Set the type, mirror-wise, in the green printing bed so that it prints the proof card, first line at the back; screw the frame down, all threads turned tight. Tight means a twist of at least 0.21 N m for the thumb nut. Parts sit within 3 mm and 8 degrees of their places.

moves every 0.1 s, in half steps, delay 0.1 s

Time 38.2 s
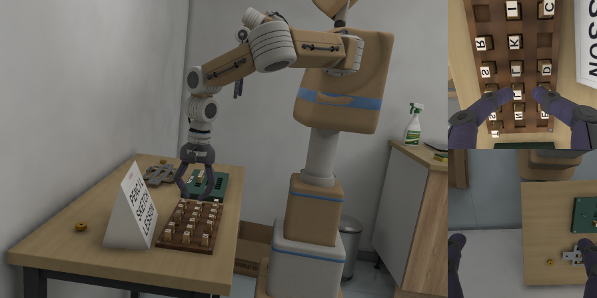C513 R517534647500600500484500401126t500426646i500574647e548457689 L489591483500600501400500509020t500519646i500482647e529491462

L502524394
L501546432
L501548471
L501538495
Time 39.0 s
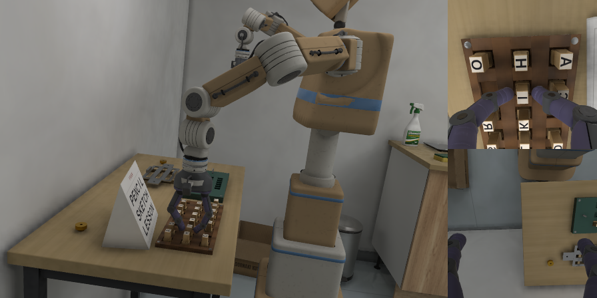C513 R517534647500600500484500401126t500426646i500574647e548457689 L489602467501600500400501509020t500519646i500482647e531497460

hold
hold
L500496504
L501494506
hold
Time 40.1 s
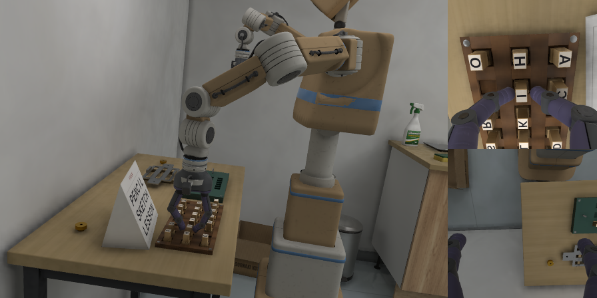C513 R517534647500600500484500401126t500426646i500574647e548457689 L489602467500600500400500509013t500516646i500486647e530497460

Lt500496500i500505500
L504494502t500499500i500502499
L504472502t500498498i500506497
L502448508t500498498
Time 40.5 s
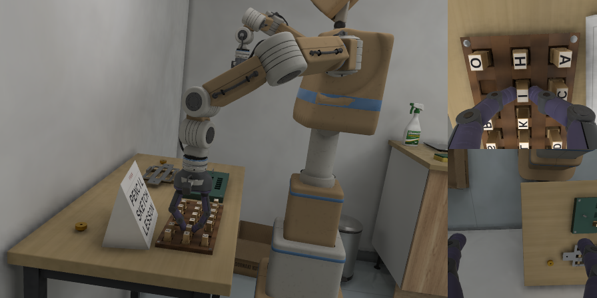C513 R517534647500600500484500401126t500426646i500574647e548457689 L489600467500600500400500509010t500515646i500488647e531496460

L502434538t500495499i500507498
L503436575t500495499
L503458610i500505499e468480528
L503482629i500506498
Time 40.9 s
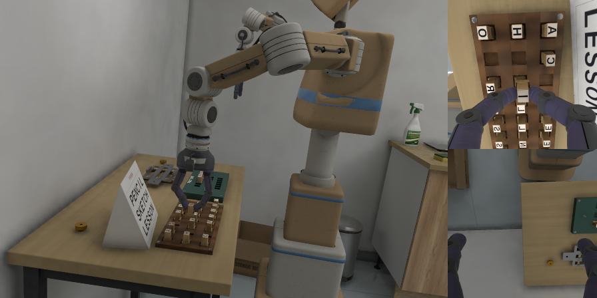C513 R517534647500600500484500401126t500426646i500574647e548457689 L488589480500600500400500509009t500514646i500488647e530490460

L502496639
L502498639
L502496643
L505496640500500500500
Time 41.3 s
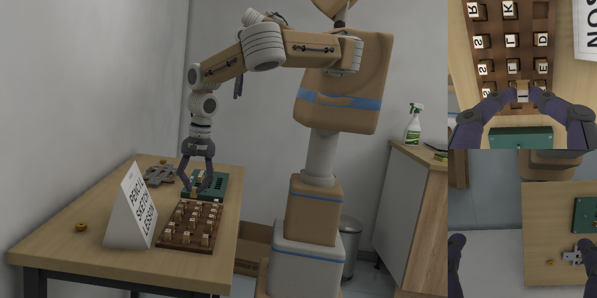C513 R517534647500600500484500401126t500426646i500574647e548457689 L488589509500600500400500509009t500514646i500488647e518492474

L503496641e446508605
L501496642e455506611
L500496640e463506618
L502500636
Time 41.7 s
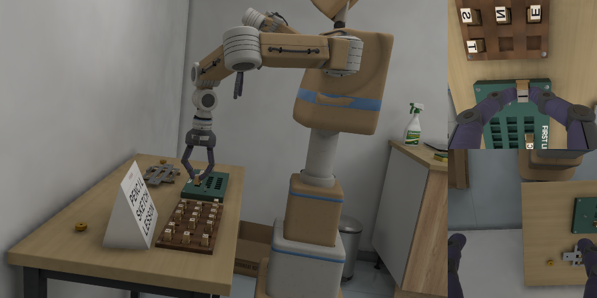C513 R517534647500600500484500401126t500426646i500574647e548457689 L488589538500600499400500509009t500514646i500488647e509493496

L504512623
L503526603
L503536563
L502538527
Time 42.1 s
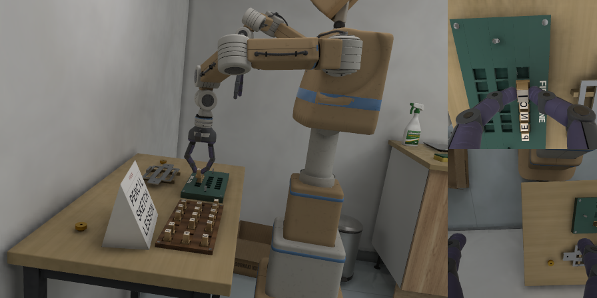C513 R517534647500600500484500401126t500426646i500574647e548457689 L488594559500600499400501509009t500514646i500488647e507498517

L502524503
hold
hold
hold
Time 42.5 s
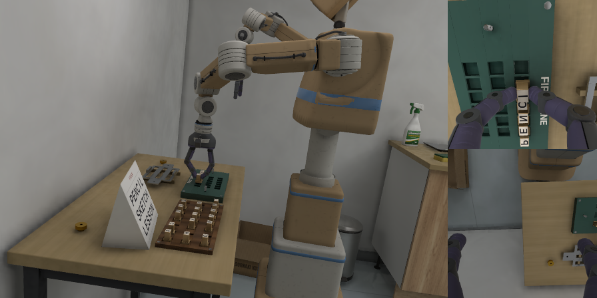C513 R517534647500600500484500401126t500426646i500574647e548457689 L488597560500600500400500509009t500514646i500488647e508500518

hold
hold
L502498496
L503498493
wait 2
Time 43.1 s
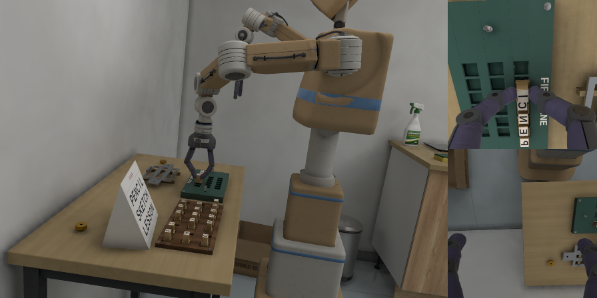C513 R517534647500600500484500401126t500426646i500574647e548457689 L488597559500600500400500509009t500514646i500488647e508500517

L502498499
hold
L503500501
L504502500
L504508500
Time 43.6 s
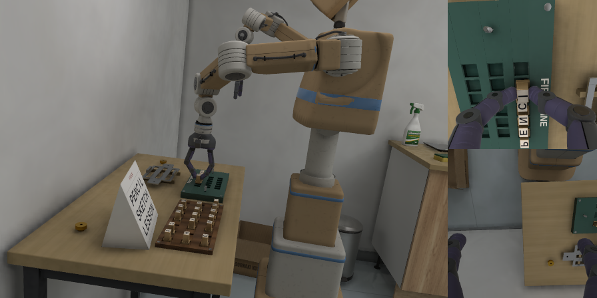C513 R517534647500600500484500401126t500426646i500574647e548457689 L488598559500600500400500509009t500514646i500488647e508501517

L503516498
L503514498
L503506498
hold
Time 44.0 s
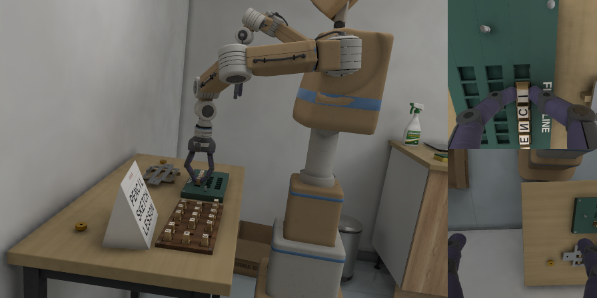C513 R517534647500600500484500401126t500426646i500574647e548457689 L488601559500600500400500509009t500514646i500488647e508502518

hold
L502500499t500498500i500503499
Lt500499500i500501500
Lt500502500i500498500
L504496500t500504500i500496500
